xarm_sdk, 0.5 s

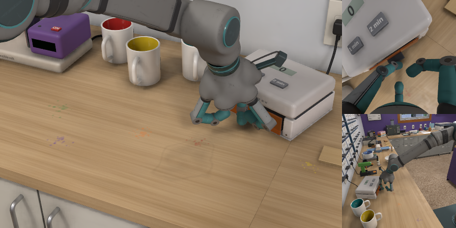R 786 -218 28, 41 -9 -91, -91 -11 -40, 20, tips 0 2 178, 25 14 132, -25 15 133. Camera -152 -515 712, 74 36 -57, 43 -90 -2
arm.set_servo_cartesian([785.6, -218.2, 28.0, -156.5, -7.2, -86.0])
arm.set_gripper_position(92)
arm.move_thumb(0.0, 1.6, 177.6)
arm.move_index(25.1, 14.4, 132.2)
arm.move_middle(-25.0, 14.5, 132.5)

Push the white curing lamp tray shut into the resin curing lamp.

arm.set_servo_cartesian([742.7, -203.5, 50.4, -157.0, -6.4, -85.9])
arm.set_gripper_position(91)
arm.move_thumb(0.0, -0.7, 179.2)
arm.move_index(25.2, 14.5, 132.1)
arm.move_middle(-25.0, 14.6, 132.4)
